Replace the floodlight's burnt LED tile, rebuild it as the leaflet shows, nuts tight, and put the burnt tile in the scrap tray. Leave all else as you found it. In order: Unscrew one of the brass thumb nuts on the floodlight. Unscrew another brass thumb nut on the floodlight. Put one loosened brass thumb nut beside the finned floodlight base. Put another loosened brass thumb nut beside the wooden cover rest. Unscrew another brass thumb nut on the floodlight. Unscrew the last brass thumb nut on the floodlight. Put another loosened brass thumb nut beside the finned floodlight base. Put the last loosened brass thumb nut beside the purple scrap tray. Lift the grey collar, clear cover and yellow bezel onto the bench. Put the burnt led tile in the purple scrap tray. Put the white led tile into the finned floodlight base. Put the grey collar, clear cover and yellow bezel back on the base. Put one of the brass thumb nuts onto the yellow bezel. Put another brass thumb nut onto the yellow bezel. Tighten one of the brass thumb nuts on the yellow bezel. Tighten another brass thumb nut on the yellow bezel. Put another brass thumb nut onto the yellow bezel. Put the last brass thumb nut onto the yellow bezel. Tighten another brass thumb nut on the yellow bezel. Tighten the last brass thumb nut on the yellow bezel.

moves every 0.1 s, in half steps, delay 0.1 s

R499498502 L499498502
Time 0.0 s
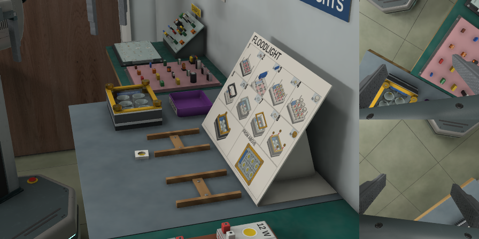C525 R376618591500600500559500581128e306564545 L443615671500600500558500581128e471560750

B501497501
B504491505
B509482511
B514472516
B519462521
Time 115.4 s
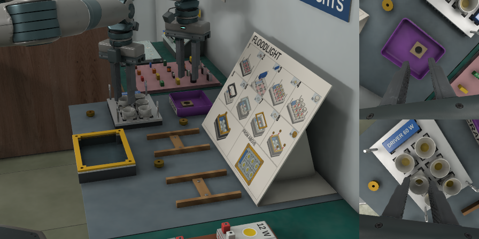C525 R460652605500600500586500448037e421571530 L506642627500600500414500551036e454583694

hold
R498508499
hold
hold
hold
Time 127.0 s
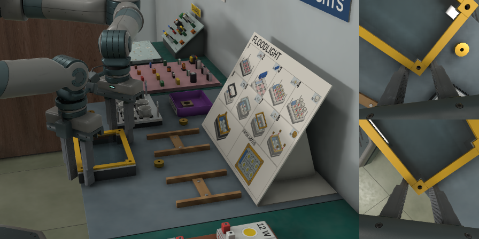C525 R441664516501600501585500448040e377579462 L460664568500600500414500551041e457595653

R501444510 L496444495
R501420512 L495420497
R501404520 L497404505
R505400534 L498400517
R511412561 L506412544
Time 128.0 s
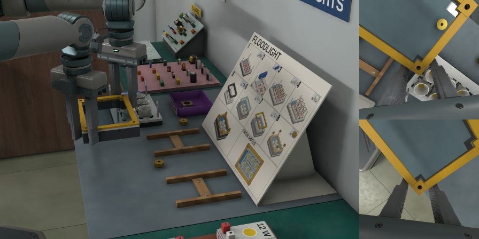C525 R445642533500600500585500448040e388566472 L464642585500600499414500552041e457583672

R527490636 L523490620
R528494638 L524492622498500501500
R528494638 L524494622
R526494638e573494600 L524494622e471500614
R526494638 L522494623
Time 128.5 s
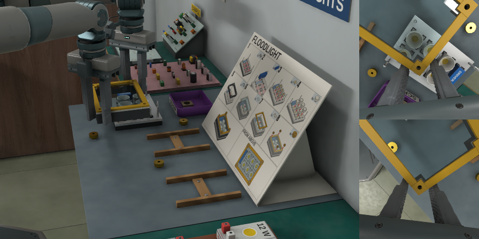C525 R450641557500600500585500448041e402565489 L469642608500600499414500552041e454584694

R525494636 L521494621
R523496627 L520496611
R521498613 L517498597
R516504589 L512502573
R512506565 L508506550
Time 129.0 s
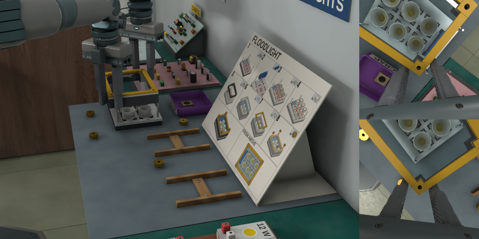C525 R454642580500600500585500448041e413564507 L473642631500600499414500552041e446585713

R505506542 L503504526
hold
hold
hold
hold
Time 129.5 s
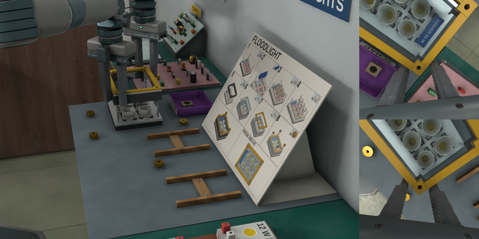C525 R455643585500600500585500448041e414565511 L474643637500600499415500552041e445586716

R498500507 L493500491
R495504505 L493504490
R495508505 L493508490
R497508505 L495508489
R498508507 L495508491
R498506507 L495506491
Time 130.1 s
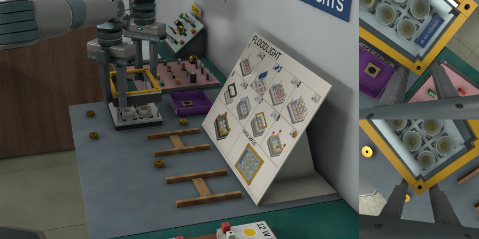C525 R455645585500600501585500448041e415566511 L474645637500600500414500552041e445587716

R498504507
L495500491
hold
hold
hold
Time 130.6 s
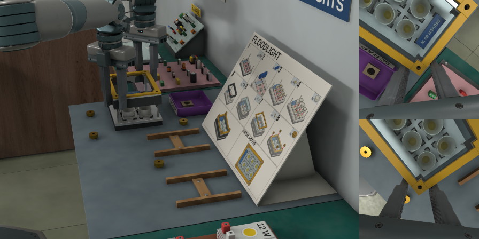C525 R455647585500600501585500448041e415567511 L474647637499600499414500552041e445587716

R498504507 L495504491
R498514507 L495514491
R498528507 L495528491
R498538507 L495538491
R498542507 L495542491
R498540507 L495540491
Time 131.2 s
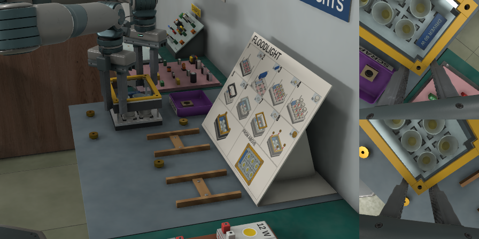C525 R455651585500600500585500448040e415571511 L474652637499600500414500552041e444590717

R498532507 L495532491
R498524507 L493522491
L495512491
hold
L495498491
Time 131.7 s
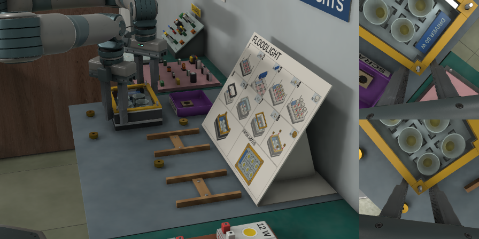C525 R455657585500600501585500448041e416574511 L474658637499600500414500552041e444593717

R500498506
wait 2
R497498503 L496498495
R496498499 L499498498e500496500
R495498497 L500498500
R495498497502500499514 L500498500498500501513
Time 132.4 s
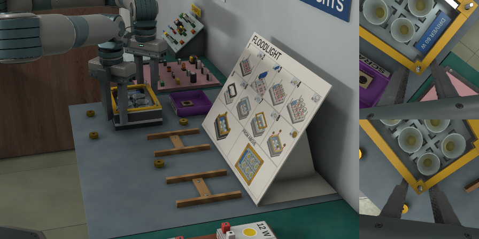C525 R455657585501600501586500448040e416574510 L474658637499600499414500552040e444592717

hold
hold
hold
R498496499 L498494499
R498484499 L498478499
R498466499 L498458499
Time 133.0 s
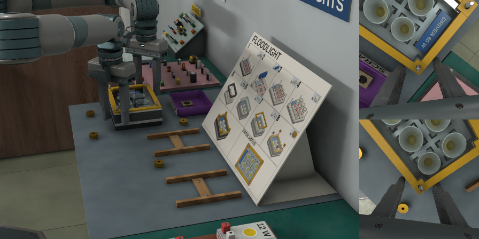C525 R455657585501600502585500448055e416574510 L475658637499600498414500552054e444592717

R498446499 L498434499
R496430499499496498500 L500420492500492500500
R490426493499482498500e491456496 L514426469500468500500
R482430486498460501500 L531442441502438499500
R469452478498428501500 L553464408502404501500
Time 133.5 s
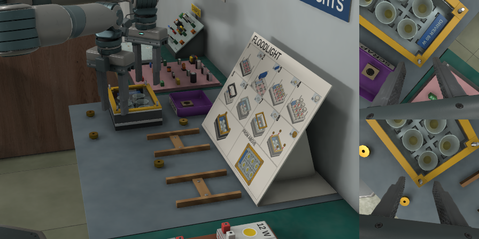C525 R454647585502600501588499452055e414567509 L476646635499600498411500545054e446586714

R458476468498400501500 L569482383502376501500e551482370
R451496464498380501500 L580492368502358499500
R448508463498372501500 L582500361502350499500
R446518463498368501500 L582510361501346498500
R449530466498370501500e485534463 L579526366501350498500
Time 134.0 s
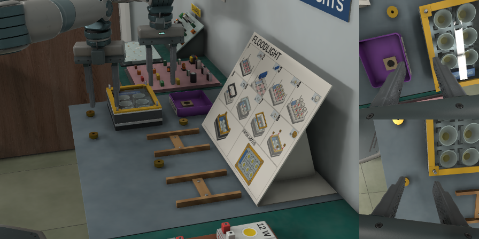C525 R447644579501600501598499517055e410568501 L490643613499600499407498464054e455584687

R459550472498388501500e489540468 L570548385501368498500
R469566479498414501490e494542477 L555566408501394498490
R480568487498446501500e498544486 L535572440501430498500
R488558493 L520566467501460496500
R493538498 L507546488
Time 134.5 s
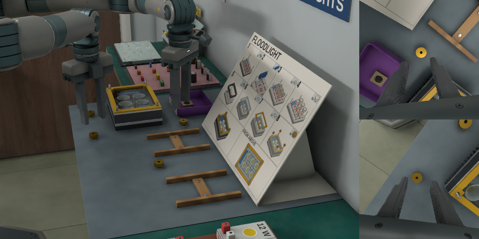C525 R441654574501600500570500572045e409575496 L502653594499600500456500410044e458589666

L501526498
hold
hold
hold
hold
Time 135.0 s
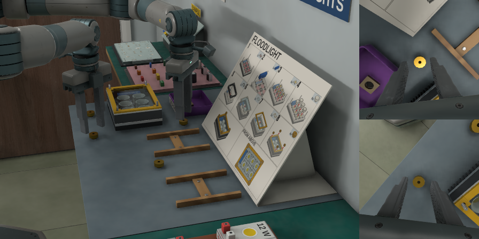C525 R440658574501600500567500574045e409577496 L502658593500600500461500408044e458591666

R498498501
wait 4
R498498499 L498498499
hold
hold
R498514499500500500494 L496512499500500500494
R499526498 L496524499
R498536499 L496534499
R498534499 L498532499
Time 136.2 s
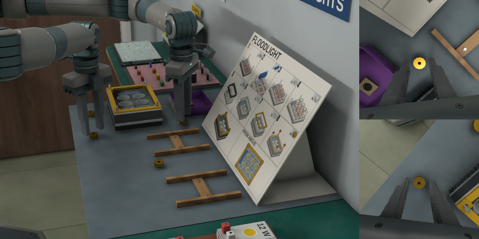C525 R440661574500600500568500574039e409579496 L502661593500600500461500408038e457592666

L498522499
R498510501
hold
R498500501
R498500501500500500461 L498500501500500500462
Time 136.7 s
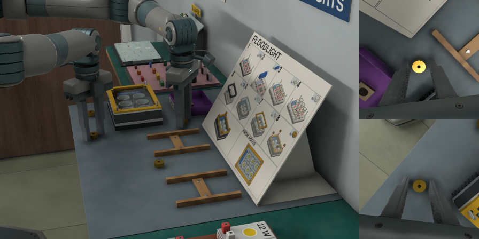C525 R440664574500600500567500574039e409581496 L502664593500600500461500408038e457594666

hold
hold
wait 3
R498486501 L498480501
R498472501500496500500 L496458501
R504446505500482500500 L495422504500494500500
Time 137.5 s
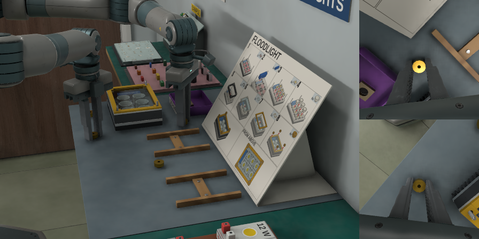C525 R440663574500600500567500574024e409580496 L502662593500600500461500408023e457593666

R509424510500464500500 L487396514500484500500
R519406517500436500500 L469394540500452500500
R527398524500412500500 L452404567500418500500
R532396526500398500500 L436428590500390500500
R533398528500394500500e512454534 L425446604498376501500
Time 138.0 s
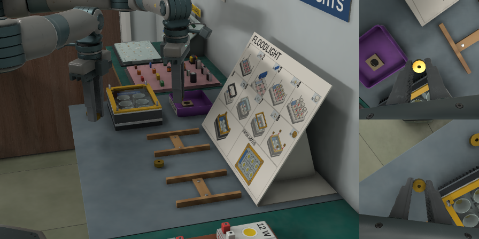C525 R444646577500600500532500595024e410572499 L497644600501600500494500400023e457584676

R535408530500398500500 L419462614499368502500
R538424533500406500500 L416470617499362502500
R541448536500410500500 L415474619499362502500
R549476540500410500500 L414476617501362504500e459490623
R546502537500418500500 L422480607501376504500e458488611
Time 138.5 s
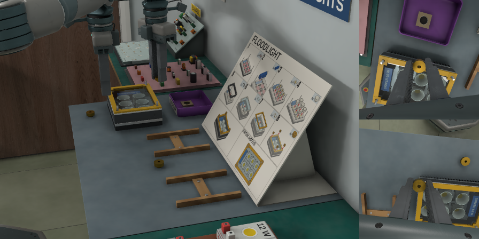C525 R452633583500600500470500595024e413567508 L482638622501600499573498432023e451582702

R537518529499432498500 L435484587501400504500
R524520518499452498500 L454488558501430502500
L472492533501458502500
hold
R500502500
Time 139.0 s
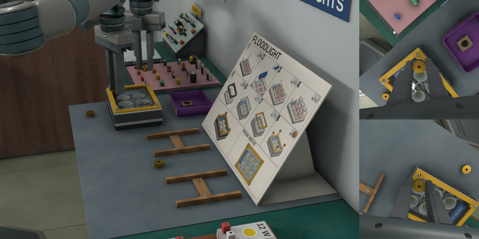C525 R457636587500600500441500581024e416570513 L473636634500600499596500473023e446580714

hold
hold
hold
R495508497500488500500 L498508501500494500500
R492520494500480500500 L499520504500490500500
R492534494500474500500 L500534506502486499500
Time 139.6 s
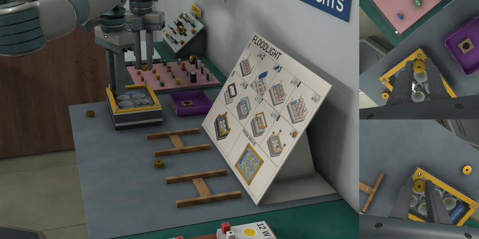C525 R457637588500600500439500579024e416571513 L473637634500600499597500475023e446581714

R492540494500478500500 L500540506502488499500
R493540496500484500500 L499540504
R495536497 L498536501500496500500
R496528499 L498528501
R498522499 L496522499
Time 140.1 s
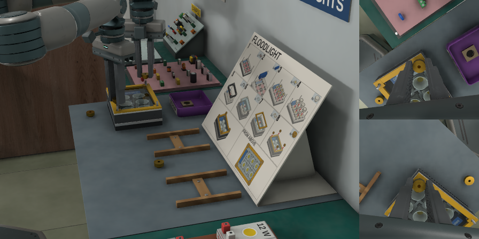C525 R456644587500600499430500571024e417576512 L473644635500600500598500481023e445585715

R496520499 L496518499
R498516499 L498516499
R498512499 L498510499
hold
L498502499
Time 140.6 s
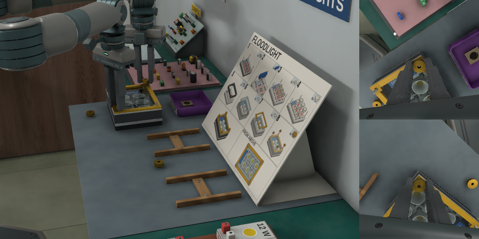C525 R456648587500600500430500571024e417577512 L473648635500600500598500481023e445586715

hold
hold
R498502499502544499500 L498502499500544500500
R498502499502590499500e501494502 L498502499500590500500
R498502499502628499500 L498502499500628500500
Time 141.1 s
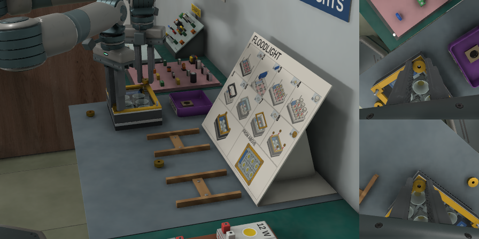C525 R456648587500600500442500581024e417577512 L473648635500600500594500466023e445586715

R498502499500644500500 L498502499500644500500
R498502499500650500500 L498502499500650500500e501500502
R498502499500654500500 L498502499500654500500
R498502499499654498500 L498502499500654500500
R498500499499654498500 L498502499500654500500
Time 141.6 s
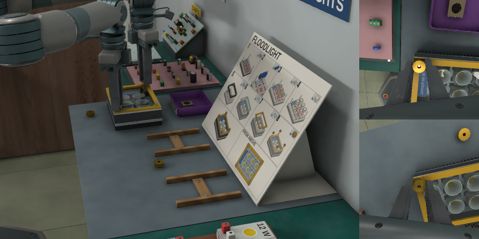C525 R456648587500600500534500594024e416575512 L473648635500600500526500403023e445586715

R498500499499654498500e498484501 L498502499500654500500
R498500501500656500500 L498502499500656500500
R498500501500656500500 L498502499500656500500
R498500501500654500500 L498502501500656500500e501500498
R498500501499652498500 L498502501500654500500
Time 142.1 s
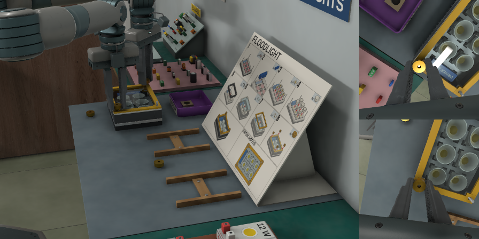C525 R456648587500600500598500521024e416572512 L473648635500600500432500427023e445587715

R498500501499652498500 L498500501500654500500
R498500501499652498500 L498500499500654500500
R498500501500654500500e500482506 L498500499500654500500
R498500501500654500500 L498500499500654500500
R498500501499654498500 L498500499500654500500
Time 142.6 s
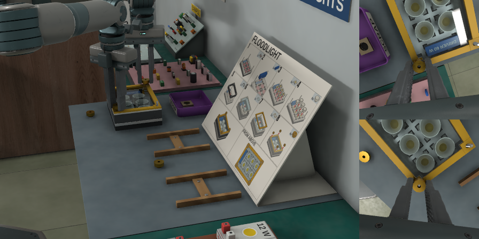C525 R456648587500600500570500429024e416569513 L473648635500600500402500518023e445587715

R498500501499652498500 L498500499500654500500e501500498
R500500500499652498500 L498500501500654500500
R500500500500652500500 L498500501500654500500
R500500500500654500500 L498500501500654500500
R499500498500654500500 L498500501500652500500
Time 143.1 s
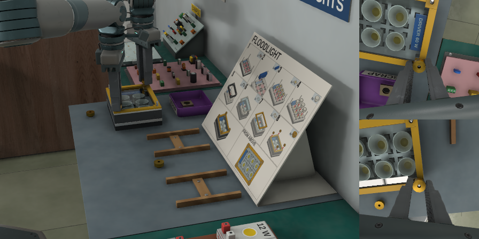C525 R456648587500600500477500403024e415565513 L473648635500600500463500593023e445587715

R499500498500654500500e496472509 L498500501500652500500e501500498
R499500498500652500500 L498500499500652500500
R499498498500646500500 L498500499499646498500
R499498498500608500500 L498500501499610498500
R499500498500566500512 L498500501500566500512
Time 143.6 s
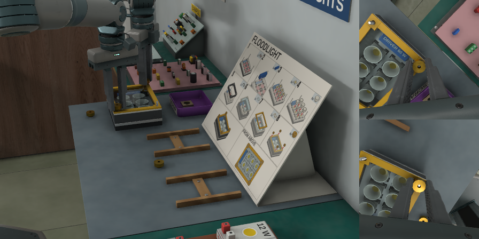C525 R456648587500600500407500463024e415559515 L473648635500600500555500584023e445587715

hold
hold
hold
R496496499500492500500 L497496497499492498500
R496496499500454500500 L497496497499454498500
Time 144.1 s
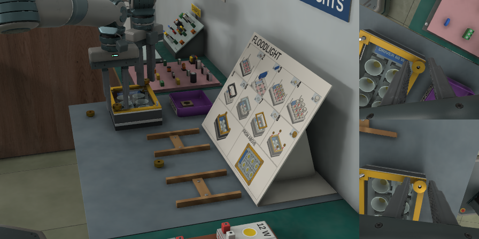C525 R456648587500600500403500474036e415559515 L473648636500600500565500576035e445588715

R496498499500412500500 L498498499500412500500
R498498499500376500500 L498498499500376500500e503496495
R498498499500358500500 L498498499500358500500
R498498499500350500500 L498498499500350500500
R498498499500348500500 L498498499500348500500
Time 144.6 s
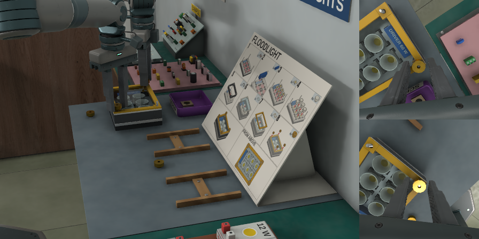C525 R456648587500600500445500416036e415563514 L473648635500600500498500600035e445587715

R498498499500348500500 L498498499500348500500
R498500499500348500500 L498498499500348500500e503500495
R498500499500348500500 L498498499500348500500
R498498499502348499500e503522497 L498498499500348500500
R498498499502346499500 L498498499500346500500
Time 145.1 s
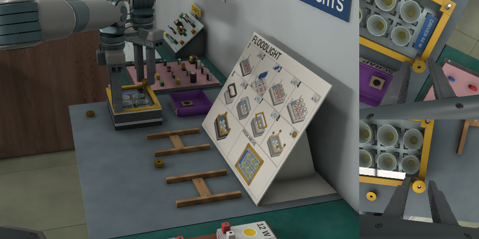C525 R456648587500600500541500409036e416568513 L473648635500600500415500552035e445587715

R498498499502346499500 L498498499500346500500
R498498499500346500500 L498498499500346500500e502496499
R498498499500348500500 L498498499500348500500
R498498499500348500500 L498496499499348498500
R498498499500348500500e502516499 L498496499499348498500
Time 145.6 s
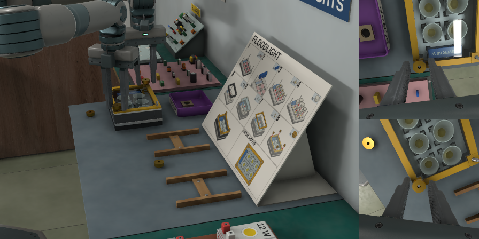C525 R456648587500600500599500486036e416572512 L473648635500600500411500455035e445587715

R498498499500348500500 L498496499499348498500
R498498499500346500500 L498498499500346500500
R496498499500346500500 L498498499500346500500
R498500499500346500500 L498498499500346500500e502498499
R498500499500348500500 L498498499500348500500
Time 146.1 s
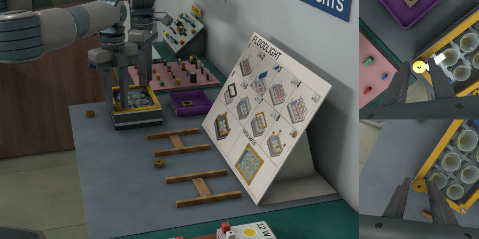C525 R456648587500600500565500576036e416574512 L473648635500600500490500400035e445587715

R498498499500348500500 L498498499500348500500
R498498499500348500500 L498498499500348500500
R498498499500348500500e503512503 L498498499500348500500
R498498499500348500500 L498498499500346500500
R498498499500354500500 L498498499500354500500
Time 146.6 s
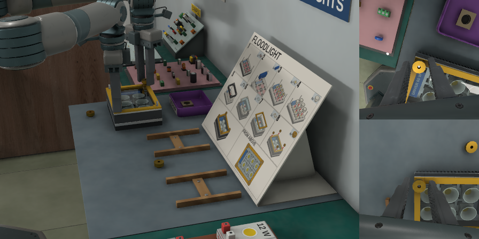C525 R456648587500600500471500596036e416577511 L473648635500600500579500438035e445587715

R498498499500392500500 L496498499500392500500
R498498499500434500500 L496498499500436500500
hold
R498498499500490500464 L498498499500490500464
Le503494497
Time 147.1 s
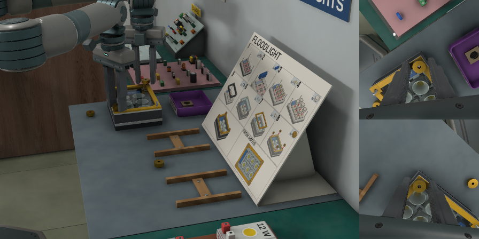C525 R456648587500600500430500571024e417578511 L473648635500600500598500481030e445587715

hold
hold
hold
hold
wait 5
R497498497499544498500 L497498497500544500500
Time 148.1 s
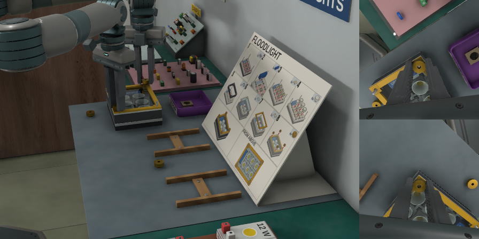C525 R456648587500600500430500571024e417578511 L473648635500600500598500482024e445586715

R497498497499590498500 L497498497500590500500
R497498497500628500500e501492504 L497498497500628500500
R497498497500644500500 L497498497500644500500
R497498497500650500500 L497498497499650498500
R498500499500652500500 L498498499499652498500e501500498
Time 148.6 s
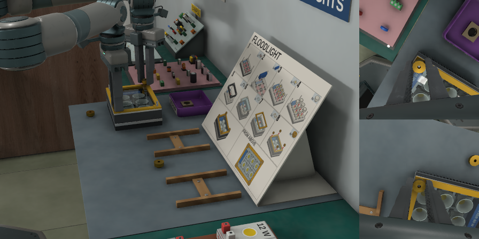C525 R456648587500600500485500599024e416576511 L473648635500600500568500427024e445587715

R498500499500652500500 L498498499499652498500
R498500499500652500500e499482502 L498498499500652500500
R498500499500652500500 L498498499500652500500
R498498499500654500500 L497498497500654500500
R497500497500654500500 L497498497500654500500
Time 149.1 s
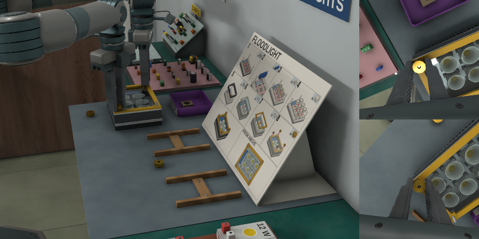C525 R456648587500600500575500566024e416573512 L473648635500600500476500403024e445587715

R497500497500654500500 L497498497500654500500e503500495
R498498499500652500500 L497498497500652500500
R498498499500652500500 L498498499500652500500
R498498499500652500500 L498498499500652500500
R498500499500654500500 L498498499500654500500
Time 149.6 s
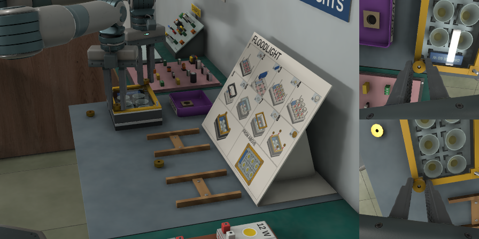C525 R456648587500600500596500471024e416571512 L473648635500600500405500469024e445587715

R498500499500654500500 L498498499500654500500e501500498
R498500499500654500500 L498498499500654500500
R498500499500652500500e501480510 L498498499500652500500
R497498497500652500500 L498498499500652500500
R497500497500652500500 L498498499500652500500
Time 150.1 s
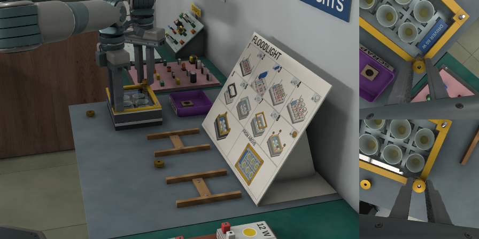C525 R456648587500600500527500404024e416567513 L473648635500600500423500564024e445587715

R497500497500654500500 L498498499500654500500
R497500497500654500500 L498498499500654500500e501500498
R497500497500654500500 L498498499500654500500
R497500497500652500500 L498498499500652500500
R497500497500646500500e497472511 L498498499500646500500
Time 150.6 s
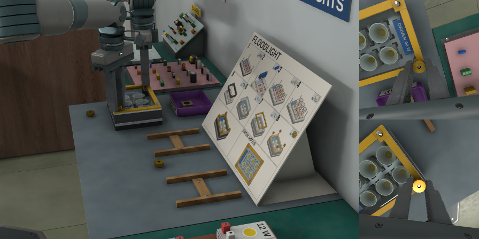C525 R456648587500600500433500426024e415563514 L473648635500600500513500599024e445587715

R497498497500608500500 L498498499500608500500
R497498497500566500511 L498498499500564500511
L497498497500528500500
R498498499
hold
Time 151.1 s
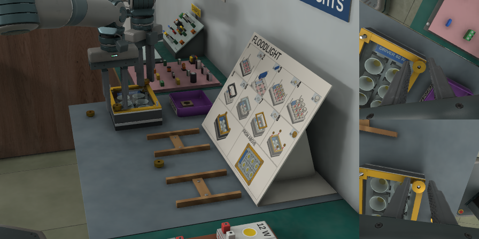C525 R456648586500600500403500474035e414559515 L473648635500600500564500576035e445588715

R498498501500492500500 L498496499500494500500
R498498499500454500500 L498498501500456500500
R498498499500412500500 L498498501500412500500
R498498499500376500500 L498498499500376500500e502496499
R498498499500358500500 L498498499500358500500
